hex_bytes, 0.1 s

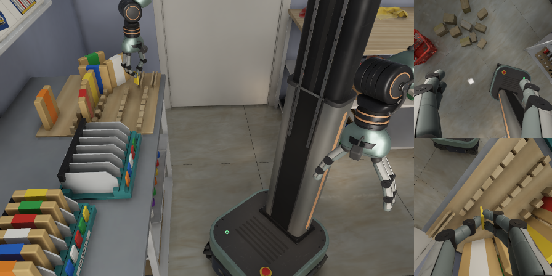R -282 613 1121, -6 100 -6, -68 -9 -73, 0, tips 0 -10 145, 12 7 147, -12 8 146. L 307 520 452, -3 97 -22, -77 12 63, 126, tips 0 75 145, 12 -74 147, -12 -74 147. Base. Camera 741, 0 65 76, 100 0 0

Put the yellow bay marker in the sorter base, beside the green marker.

8A58E67FD80282F5B9FFF800800800800800800800800800800800800800800800000800800800800800800800800800800800800
